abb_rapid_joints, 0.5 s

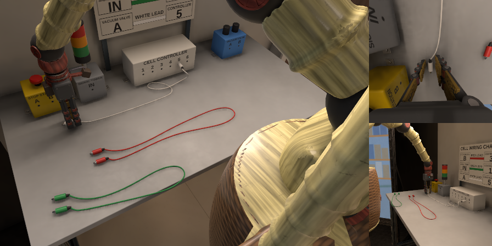R joints -27 59 23 57 0 40 -64, 675 333 22, 0 0 -100, -100 -1 0, 28. Torso joints 409. Base. Camera -58 388 729, 56 -39 -73, -51 -85 7
MoveAbsJ [-27.3,59.4,23.1,57.0,0.1,40.3,-63.6], vmax, fine, tool0;
g_MoveTo 28.0;
Set_torso [409.2];
Set_base [0.0,0.0,0.0];

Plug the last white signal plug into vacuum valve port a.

MoveAbsJ [-27.3,59.4,23.1,57.0,0.1,40.2,-63.6], vmax, fine, tool0;
g_MoveTo 0.0;
